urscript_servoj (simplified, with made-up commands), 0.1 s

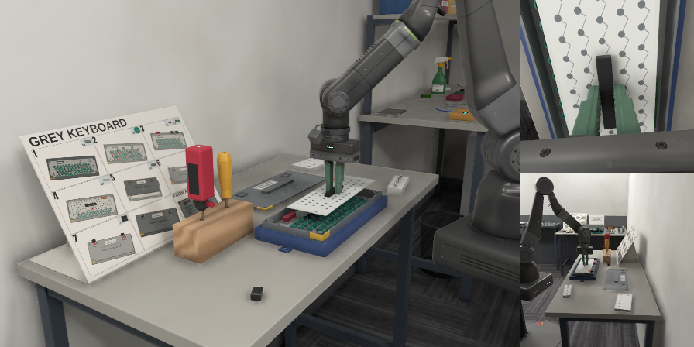R joints -44 29 105 0 46 119, 384 224 73, 0 -1 -100, 96 28 0, 13. Torso joints 424. Base. Camera -374 1085 448, 74 -61 -28, -64 -77 -2
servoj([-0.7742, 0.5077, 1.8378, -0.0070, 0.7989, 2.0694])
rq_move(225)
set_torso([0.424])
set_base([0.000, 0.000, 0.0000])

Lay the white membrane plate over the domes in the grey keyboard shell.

servoj([-0.8748, 0.5128, 1.8448, 0.0030, 0.7857, 2.1633])
rq_move(255)
set_base([0.000, 0.000, 0.0004])
